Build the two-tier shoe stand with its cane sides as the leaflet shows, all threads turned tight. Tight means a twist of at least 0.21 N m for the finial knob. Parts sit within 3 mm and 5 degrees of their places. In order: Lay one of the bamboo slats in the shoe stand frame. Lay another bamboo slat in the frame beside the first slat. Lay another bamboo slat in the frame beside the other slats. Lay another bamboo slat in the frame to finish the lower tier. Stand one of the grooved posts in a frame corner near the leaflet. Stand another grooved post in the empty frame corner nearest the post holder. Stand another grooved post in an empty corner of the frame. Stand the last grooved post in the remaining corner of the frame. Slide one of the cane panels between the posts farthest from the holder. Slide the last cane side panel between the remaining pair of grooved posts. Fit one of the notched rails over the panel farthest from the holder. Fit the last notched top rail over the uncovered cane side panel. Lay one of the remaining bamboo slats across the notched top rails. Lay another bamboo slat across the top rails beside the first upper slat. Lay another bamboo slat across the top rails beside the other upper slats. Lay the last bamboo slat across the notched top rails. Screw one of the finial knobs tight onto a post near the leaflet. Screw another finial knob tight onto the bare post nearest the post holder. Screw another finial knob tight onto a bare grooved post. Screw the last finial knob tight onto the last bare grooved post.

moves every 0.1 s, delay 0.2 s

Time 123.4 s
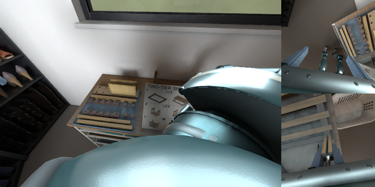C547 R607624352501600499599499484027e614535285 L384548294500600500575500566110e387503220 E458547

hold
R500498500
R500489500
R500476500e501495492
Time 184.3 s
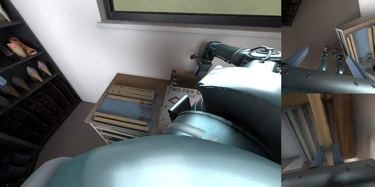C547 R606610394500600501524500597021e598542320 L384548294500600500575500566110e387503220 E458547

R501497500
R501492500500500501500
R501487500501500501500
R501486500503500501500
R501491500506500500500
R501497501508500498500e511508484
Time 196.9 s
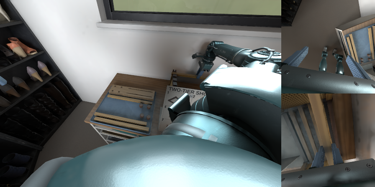C547 R607609393496600501524500597021e598543319 L384548294500600500575500566110e387503220 E458547

hold
R500502500
hold
hold
hold
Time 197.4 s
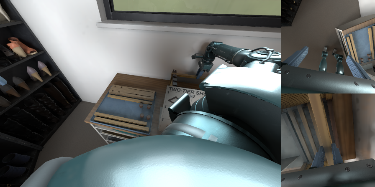C547 R607610393497600501524500597021e598542320 L384548294500600500575500566110e387503220 E458547

R501499500
R500497500
R499497500
R497498501
hold
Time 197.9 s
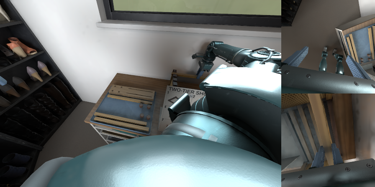C547 R607609393496600501524500597021e598542319 L384548294500600500575500566110e387503220 E458547

R499501500
R500502500
R500503500
hold
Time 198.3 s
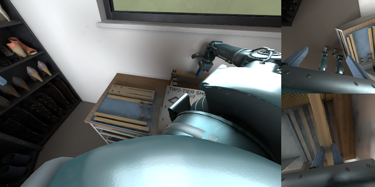C547 R607610393497600501524500597021e598542319 L384548294500600500575500566110e387503220 E458547

R499502500
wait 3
R500499500
R500497500
R502496500
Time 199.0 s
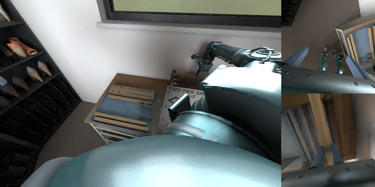C547 R607610393497600501524500597021e598542320 L384548294500600500575500566110e387503220 E458547

R503498499
hold
R501502500
R501503500
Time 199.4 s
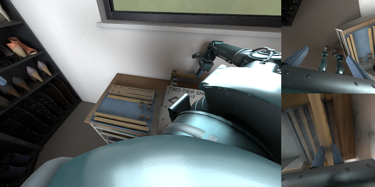C547 R608609393496600501524500597021e598542319 L384548294500600500575500566110e387503220 E458547

R501503500
R500502500
R500502500
hold
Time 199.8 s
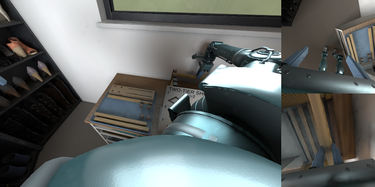C547 R608610393497600501524500597021e598542320 L384548294500600500575500566110e387503220 E458547

hold
R499496500
R498491500500500501500
R497487501501500501500
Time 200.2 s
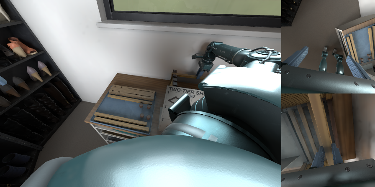C547 R607609393496600501524500597021e598542319 L384548294500600499575500566110e387503219 E458547

R497487501503500501500
R498492501505500500500e507507490
R500497501508500498500
R500502501510500498500
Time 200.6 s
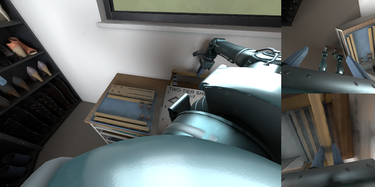C547 R607605393496600505524496597021e600544316 L384548294500600500575500566110e387503220 E458547

R500505500510500498500
R500506500506500499500
R500506500
hold
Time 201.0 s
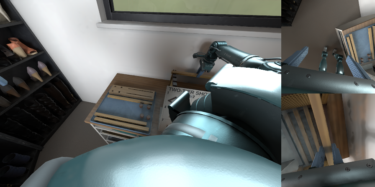C547 R607607394500598517523483596021e604547309 L384548294500600500575500566110e387503220 E458547

R500504500500500501500
R500504499
R499504498
R499504497
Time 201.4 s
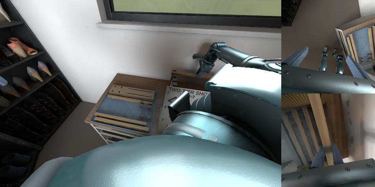C547 R607607394500598518523482596021e605548309 L384548294500600500575500566110e387503220 E458547

hold
R500504498498500501500
R500501500497500501500
R500503500494500502500
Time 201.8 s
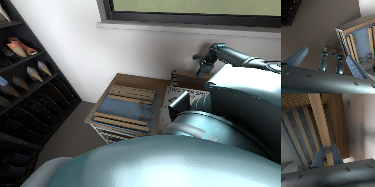C547 R606608393499598517523483596021e605548308 L384548294500600499575500566110e387503219 E458547

R500504500491500503500
R500504500490500503500
R500503501491500502500
R501503501
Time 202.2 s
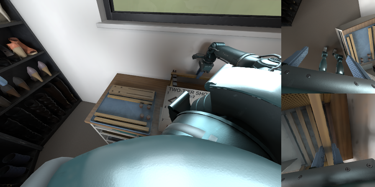C547 R606609393496600506524495597021e601545316 L384548294500600500575500566110e387503220 E458547

R501504501498500500500
R501505500
R501506500
hold
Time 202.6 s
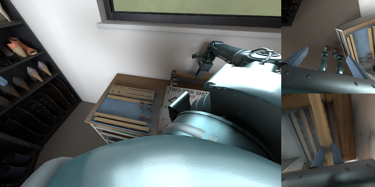C547 R607609394495600501524500597021e598543320 L384548294500600500575500566110e387503220 E458547

hold
R500503500
R501500500
hold
R501500500
